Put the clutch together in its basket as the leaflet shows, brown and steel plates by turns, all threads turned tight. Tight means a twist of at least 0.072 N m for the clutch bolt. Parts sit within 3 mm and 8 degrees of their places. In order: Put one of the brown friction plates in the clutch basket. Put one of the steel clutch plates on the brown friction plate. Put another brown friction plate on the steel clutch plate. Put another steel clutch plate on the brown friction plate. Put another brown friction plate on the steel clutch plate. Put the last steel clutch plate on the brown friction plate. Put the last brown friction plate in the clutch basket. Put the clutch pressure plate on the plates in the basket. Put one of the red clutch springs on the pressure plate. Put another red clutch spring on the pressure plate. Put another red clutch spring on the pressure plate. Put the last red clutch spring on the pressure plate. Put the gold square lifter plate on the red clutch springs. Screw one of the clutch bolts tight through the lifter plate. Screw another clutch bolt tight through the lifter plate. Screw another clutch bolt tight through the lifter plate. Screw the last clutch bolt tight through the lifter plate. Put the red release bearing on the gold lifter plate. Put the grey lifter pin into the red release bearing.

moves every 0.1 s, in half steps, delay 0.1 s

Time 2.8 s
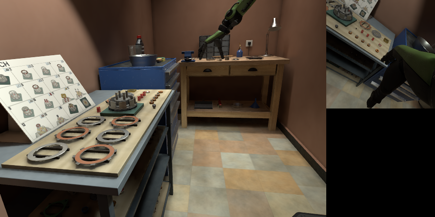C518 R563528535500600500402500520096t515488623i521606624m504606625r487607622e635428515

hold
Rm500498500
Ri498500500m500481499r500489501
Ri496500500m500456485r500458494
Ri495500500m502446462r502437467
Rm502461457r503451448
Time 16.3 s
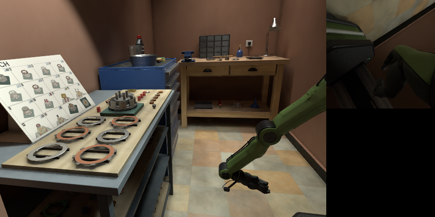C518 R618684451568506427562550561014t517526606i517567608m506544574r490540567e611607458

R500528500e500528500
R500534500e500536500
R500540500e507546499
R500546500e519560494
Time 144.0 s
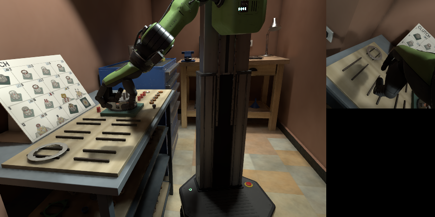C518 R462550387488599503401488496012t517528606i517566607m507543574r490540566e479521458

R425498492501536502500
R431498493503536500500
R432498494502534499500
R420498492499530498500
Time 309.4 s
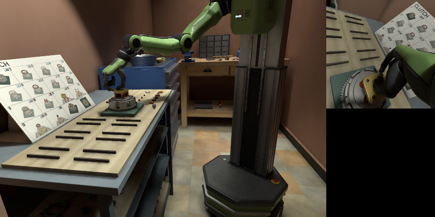C518 R445554464500600500415500448005t517532606i520558608m507545570r490541563e522508524

Rt492502500i507497500
hold
Rt498504499i500496499
Rt503507498i496493497
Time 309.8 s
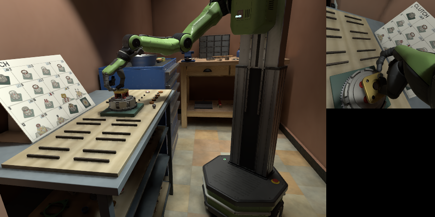C518 R445554464500600500415500448002t509533606i527556608m507545570r490541563e522508524

Rt506510497i494490496
Rt507507498i496493497
hold
hold
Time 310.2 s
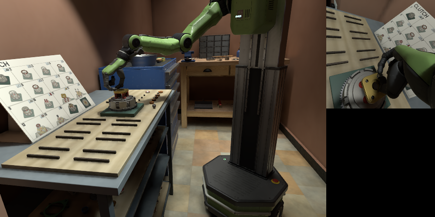C518 R445553464500600500415500448000t510535607i523553608m507545570r490541563e522508524

Rt506507497
Rt506507497
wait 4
Rt501500499i500500499
Rt499499499i502503499
Rt499498499i503504499
Rt499499500i503503500
Rt499499500i502501500
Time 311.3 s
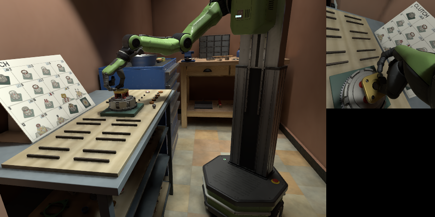C518 R445554464500600500415500448001t510534606i526555607m507545570r490541563e522508524

Rt498500500
hold
Rt500502500i499498500
Rt504505499i497494499
Rt507509498i495491497
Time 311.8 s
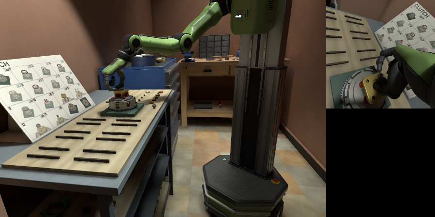C518 R445554464500600500415500448002t508534606i527556608m507545570r490541563e522508524

Rt507509497i495491496
Rt507507498i496493497
hold
hold
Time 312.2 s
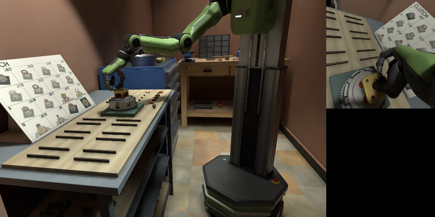C518 R445553464500600500415500448000t510536607i525552608m507545570r490541563e522508524

Ri496494495
hold
hold
hold
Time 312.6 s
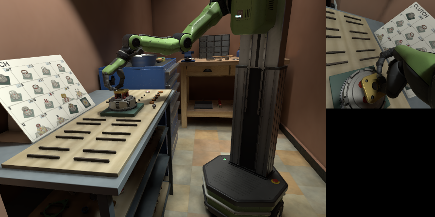C518 R445553465500600500415500448000t511535608i526552608m507545570r490541563e522508524

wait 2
Rt503506497i497496497
Rt500501498i500501499
Rt497498499i502504500
Rt499498499i502504500
